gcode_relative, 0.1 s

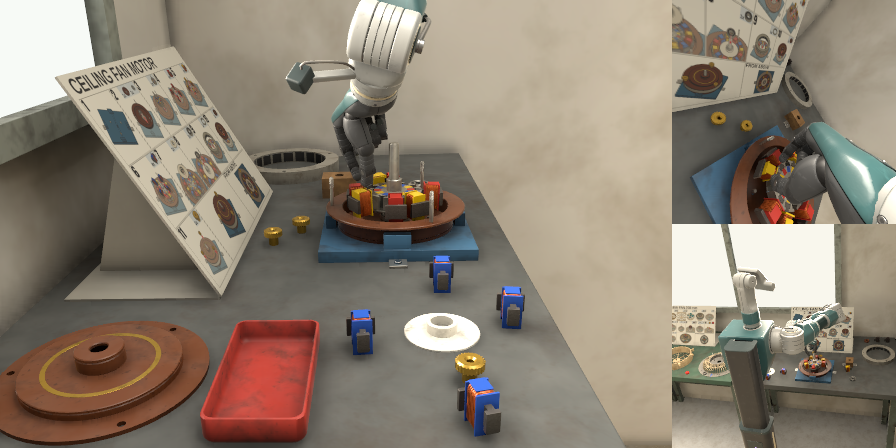R 505 -153 98, -13 -10 -99, 41 -91 4, 11, tips 16 29 124, 16 64 125, 7 45 63, -10 43 56, -22 42 51. Base. Camera 488 688 332, 6 -94 -34, -100 -5 -4

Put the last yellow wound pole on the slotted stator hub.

G91 G1 X-1.2 Y-10.2 Z2.1 A0.3 B-0.4 C-4.3 S19.8
M100 (middle) 0.0 -2.0 1.4
M100 (little) 0.9 -1.2 0.2
